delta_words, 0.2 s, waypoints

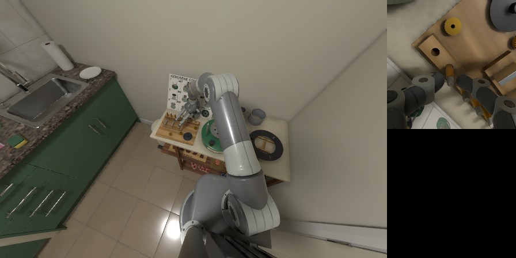R -15 822 639, -6 100 -4, -84 -7 -53, 16, tips 0 -22 176, 30 124 157, 0 17 178, -30 124 157. Base. Camera 1709, 0 84 54, 100 0 0

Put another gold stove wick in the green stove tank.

R down 1 tipaway 0 close 9t500505500i500500500m500495500r500499500 B500500499
